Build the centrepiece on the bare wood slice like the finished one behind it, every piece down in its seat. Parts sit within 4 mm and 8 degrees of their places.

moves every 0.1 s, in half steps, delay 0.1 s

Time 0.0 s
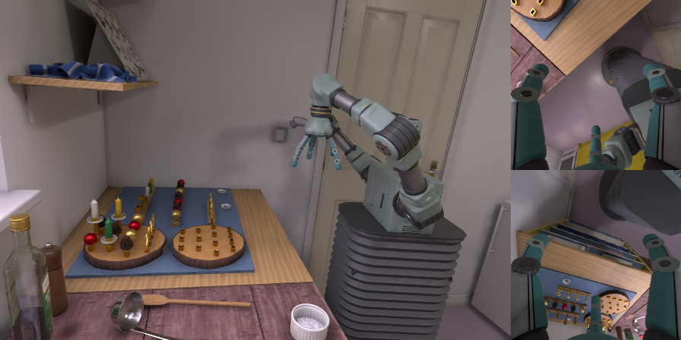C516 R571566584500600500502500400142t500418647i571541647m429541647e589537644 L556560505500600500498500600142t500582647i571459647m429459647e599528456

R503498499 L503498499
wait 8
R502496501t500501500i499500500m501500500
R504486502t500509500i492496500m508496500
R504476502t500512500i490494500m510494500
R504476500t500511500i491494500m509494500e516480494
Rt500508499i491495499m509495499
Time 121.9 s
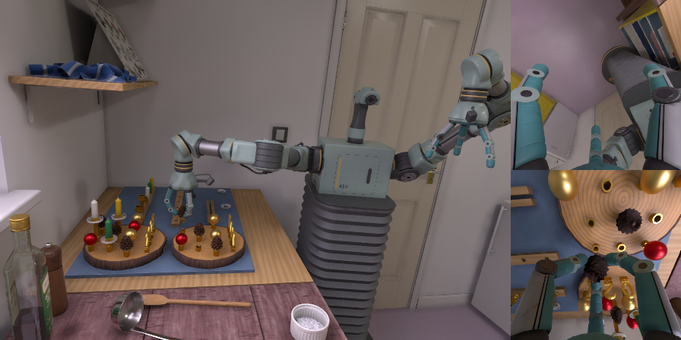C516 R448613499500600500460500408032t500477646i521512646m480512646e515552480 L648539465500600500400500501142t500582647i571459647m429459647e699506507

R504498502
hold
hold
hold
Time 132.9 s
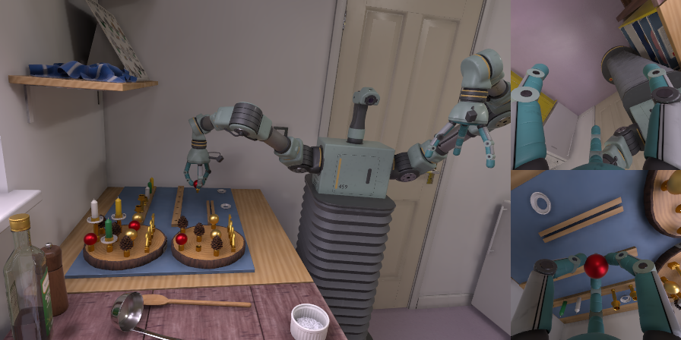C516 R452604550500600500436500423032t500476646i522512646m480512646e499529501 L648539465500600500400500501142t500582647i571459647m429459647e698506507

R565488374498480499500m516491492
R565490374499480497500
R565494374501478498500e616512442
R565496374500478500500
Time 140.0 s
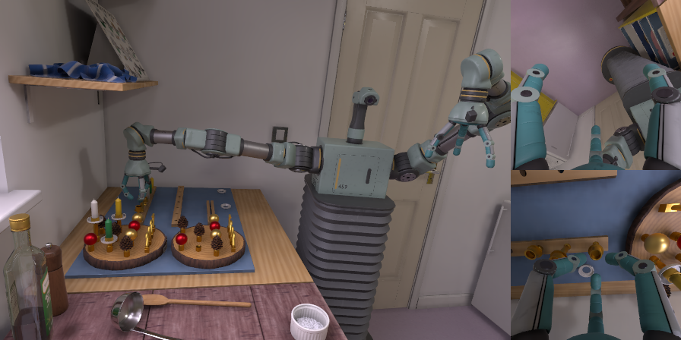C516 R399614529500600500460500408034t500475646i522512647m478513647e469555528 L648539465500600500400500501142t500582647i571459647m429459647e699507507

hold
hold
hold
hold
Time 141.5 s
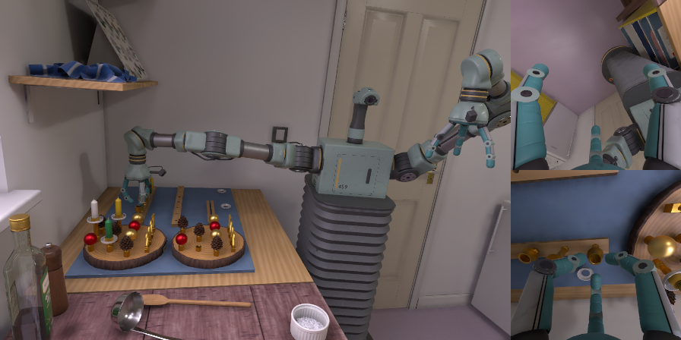C516 R399618529500600500460500408034t500475646i522512647m478513647e470557527 L648539465500600500400500501142t500582647i571459647m429459647e699507507

R503532503
R503520503
hold
hold
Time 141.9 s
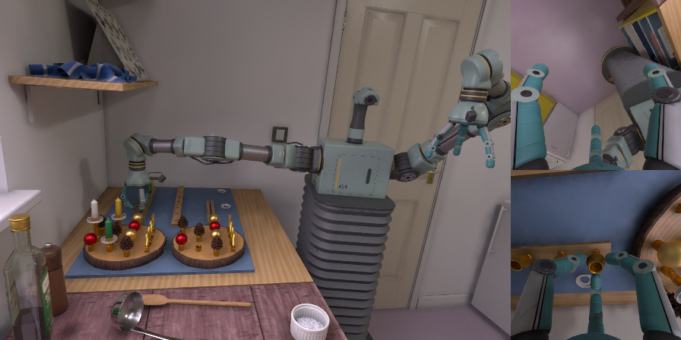C516 R399624529500600500460500408034t500475646i522512647m478513647e469560527 L648539465500600500400500501142t500582647i571459647m429459647e699507507

hold
hold
Rt500505500i495497500m504497500
hold
Rt500505500i495497500m504497500
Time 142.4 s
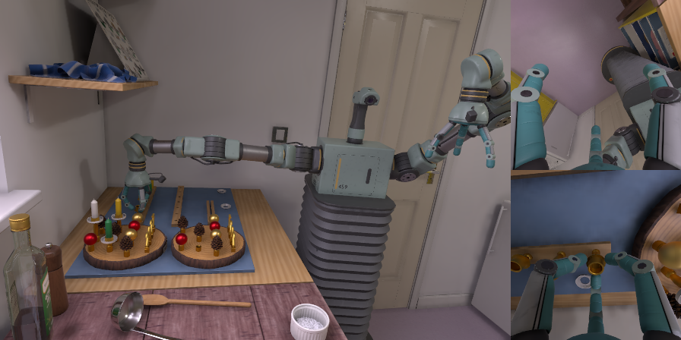C516 R399624529501600500460500408029t500478647i520511647m480511647e469561527 L648539465500600500400500501142t500582647i571459647m429459647e699507507

Rt500505500i495497500m505498500
Rt500505500i499500500m505498500
R504496502t500500499m502499500
Rt500506497i490494495m508495496
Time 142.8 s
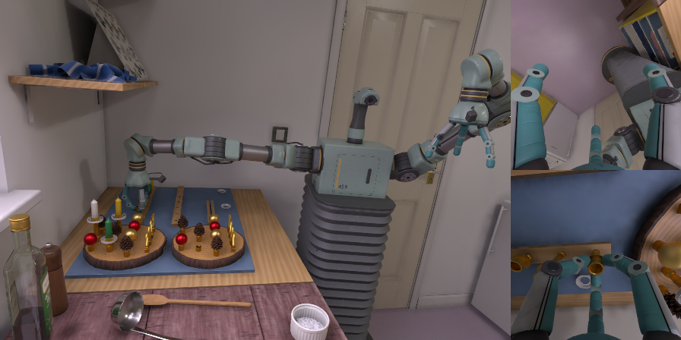C516 R399624529500600500460500408022t500482647i517510648m484510647e469561527 L648539465500600500400500501142t500582647i571459647m429459647e699507507

Rt500507496i488493494m509494494
R504492502t500508496i488493494m510494494
R503482503t500509496m511494494
R505464502t500510496i488493494
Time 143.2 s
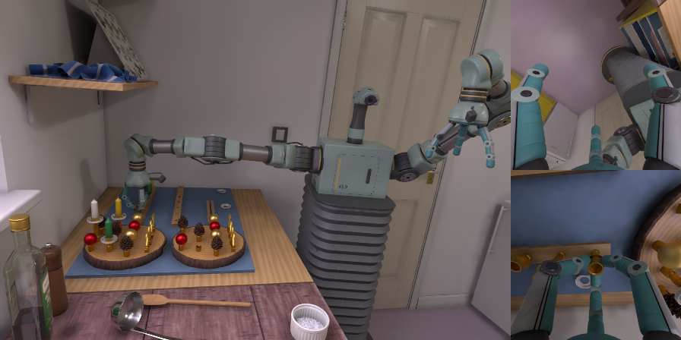C516 R399624529501600500460500408019t500482646i515509646m485509646e469561527 L648539465500600500400500501142t500582647i571459647m429459647e698507507

R508446501i486492493m512492493
R525432494t500511495i485491492m513491492
R551420483t500511495i484491491m515491492
R583416471t500512495i483490491m516490491e575414404
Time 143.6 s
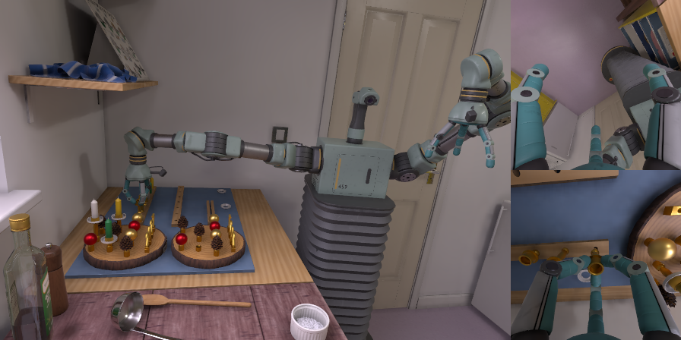C516 R400616528501600500460500408019t500483646i515508646m485509646e470557526 L648539465500600500400500501142t500582647i571459647m429459647e699507507

R607420462t500513494i482490490m517490490e599408391
R624428457t500514493i481489489m518489489
R632440454t500515493i480489488m519488489
R637448454500500500500i479488487m520488487
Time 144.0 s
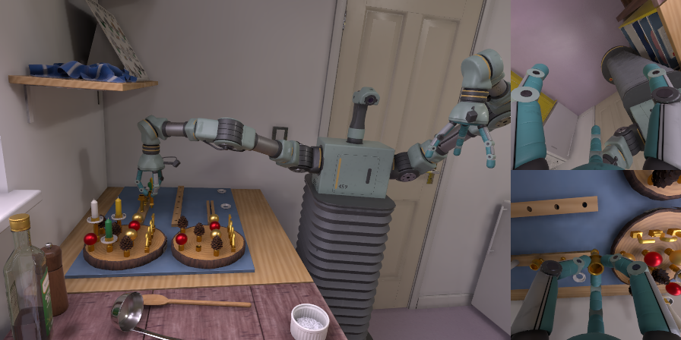C516 R416605521500600500460500408019t500483646i515508647m485509646e483543510 L648539465500600500400500501142t500582647i571459647m429459647e699507507

R637456452t500516492i478488486m521487487
R640464451t500517492m522487486e630458420
R641472449t500518491i476487485m523486485e633466428
R641482449e632478434
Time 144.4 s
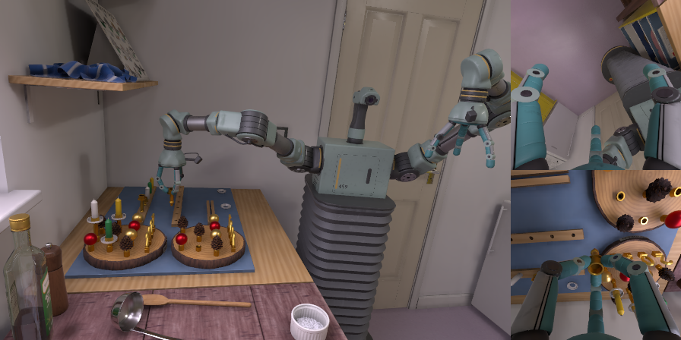C516 R437598513499600500460499408018t500483646i515508647m485509646e502534495 L648539465500600500400500501142t500582647i571459647m429459647e698506507

R636494451e630492440
R614514461i476486484m523485484e609510448
R582534473e577522460
R550546485
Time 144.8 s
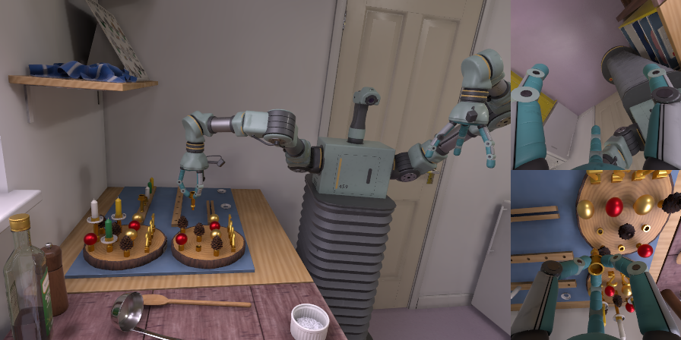C516 R457598505499600500460499408018t500483646i515509647m485509646e522531485 L648539465500600500400500501142t500582647i571459647m429459647e698506507

R525546494
R509538500
R504526502
R501516503
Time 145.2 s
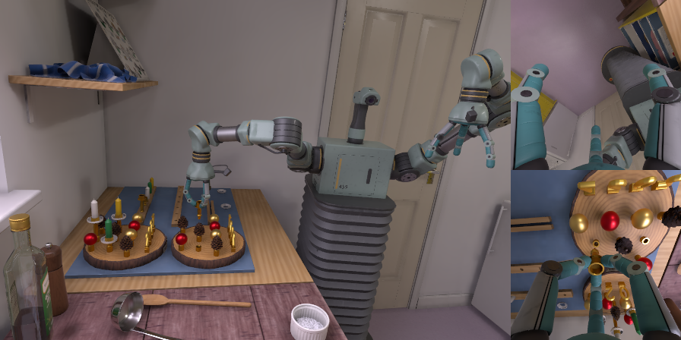C516 R461605503500600500460500408018t500483646i515508647m485509646e527535481 L648539465500600500400500501142t500582647i571459647m429459647e698506507

hold
R501504503
hold
hold
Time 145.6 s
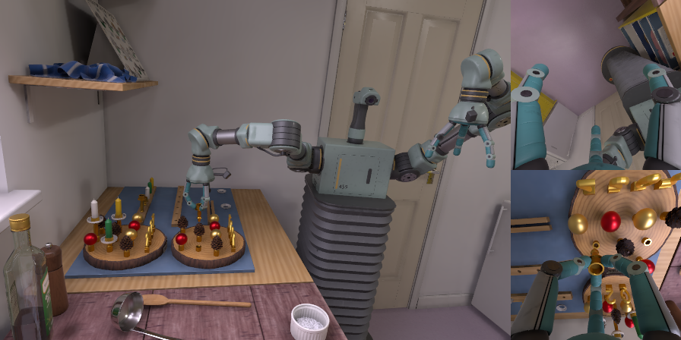C516 R461607503500600500460500408018t500483646i515508647m485509646e526537481 L648539465500600500400500501142t500582647i571459647m429459647e698506507

R502498501
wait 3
R503500503499500502500
R503506503497500501500i475487484
R503514503492500503500
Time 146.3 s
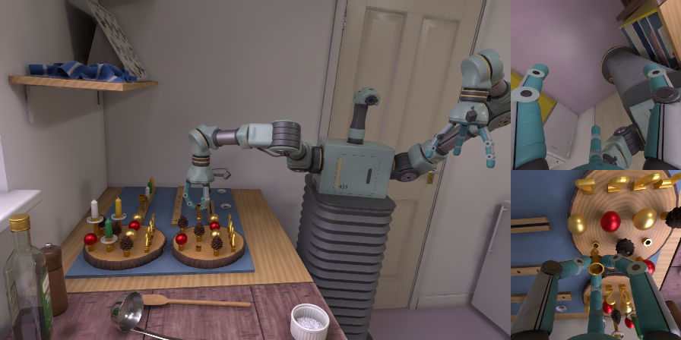C516 R461608503500600500460500408018t500483646i515508647m485509646e526537480 L648539465500600500400500501142t500582647i571459647m429459647e698506507

R503520503490500502500
R502524505490500502500
R503526503
R503524503
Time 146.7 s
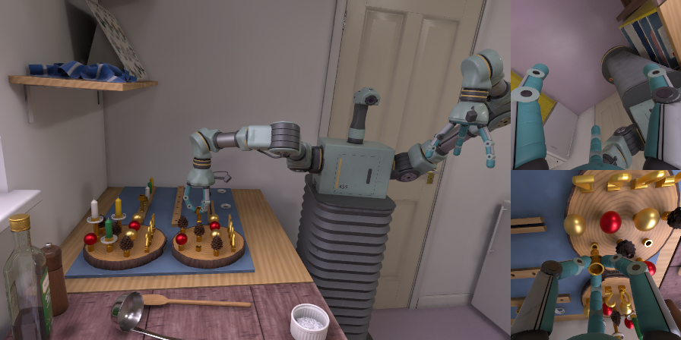C516 R461611503498600496460495408018t500483646i515509647m485509646e526539480 L648539465500600500400500501142t500582647i571459647m429459647e698506507

R502520501
hold
R501504503
hold
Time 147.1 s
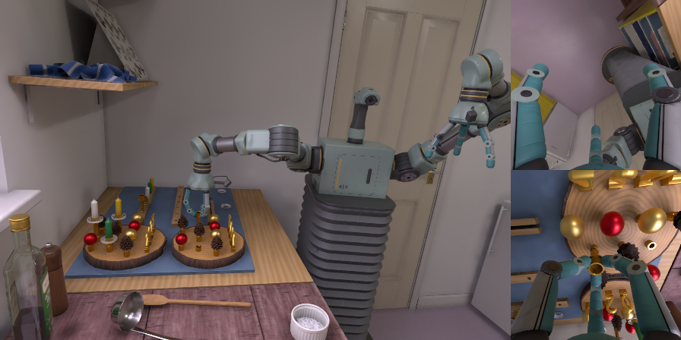C516 R461615503498600495460494409018t500483646i515509647m485509646e525541479 L648539465500600500400500501142t500582647i571459647m429459647e698506507

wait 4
R501496503
hold
hold
R501502503t500509496i487493493m513492493
R501506503t500500499i499500500m501500500
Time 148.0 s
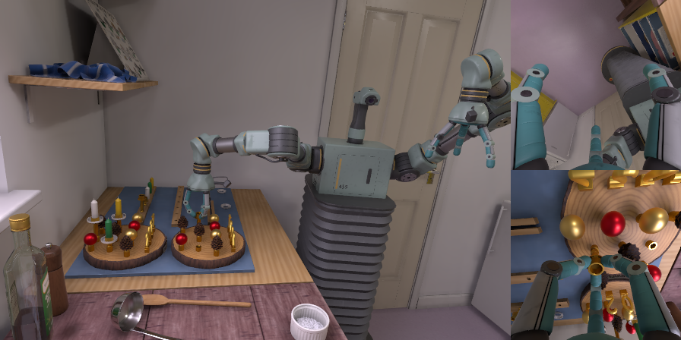C516 R461615503498600495460494409018t500483646i515509647m485509646e525541479 L648539465500600500400500501142t500582647i571459647m429459647e698506507

R501510503t500498500i501501500m499501500
R501508503t500498500i502501500m497501500
Rt500497500i503502500m497502500
Rt500495500i506503500m495502500
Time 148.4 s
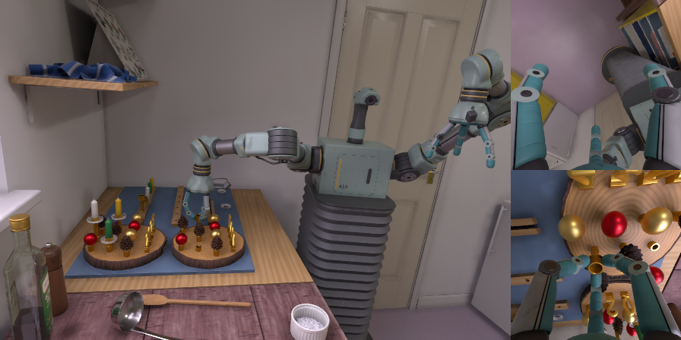C516 R461617503498600495460494409023t500481646i517510647m483510647e524543479 L648539465500600500400500501142t500582647i571459647m429459647e698506507

R502486501m496502500
R501472503
R492456508t500498501
R479446517
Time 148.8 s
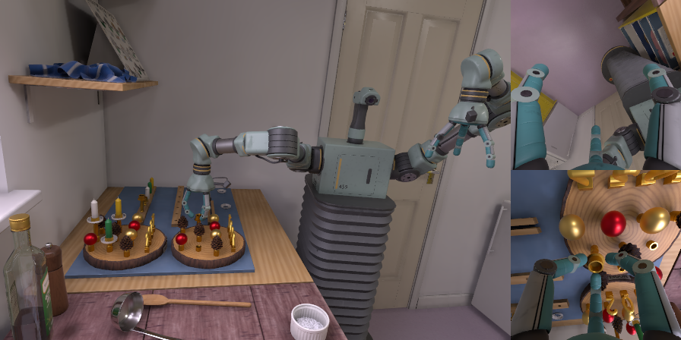C516 R461615503498600494460494409033t500476646i522513647m479512647e525542479 L648539465500600500400500501142t500582647i571459647m429459647e698506507

R452444533e457460533
R423446551502500501500e430462545
R398454566
R383460575
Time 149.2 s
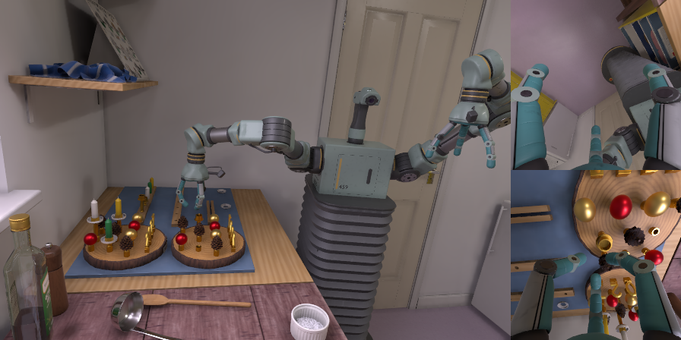C516 R453607508498600495460495408035t500475647i522513647m478512647e519536484 L648539465500600500400500501142t500582647i571459647m429459647e698507507

R379468580503500499500
R377474581
R377480581504500502500
R377484581
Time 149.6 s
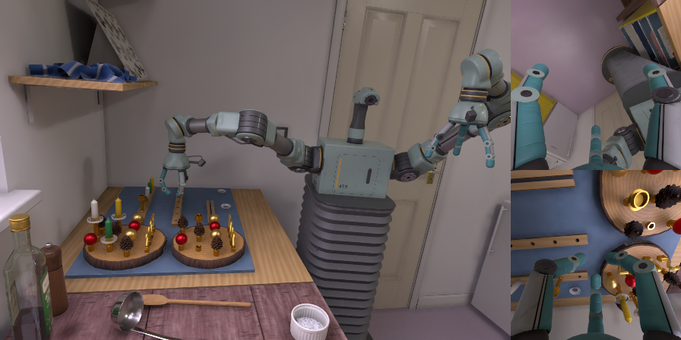C516 R434602521499600496460496408035t500475647i522513647m478512647e501534496 L648539465500600500400500501142t500582647i571459647m429459647e698506507

R377490581504500502500
R377494581
R377500581
R380508578503500503500
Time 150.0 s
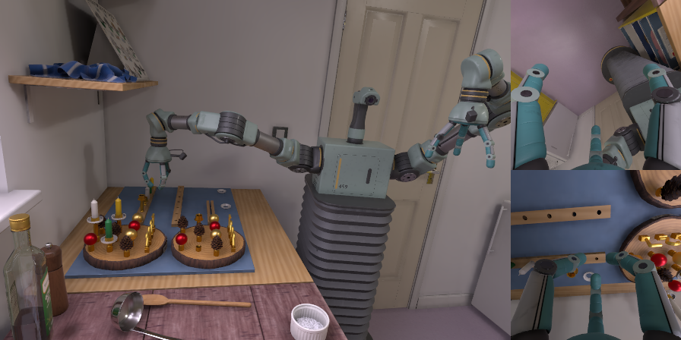C516 R414601534499600498460498408035t500475647i522513647m478512647e484538512 L648539465500600500400500501142t500582647i571459647m429459647e699507507

R397522570
R416534557
R447540536
R472538518500500500500
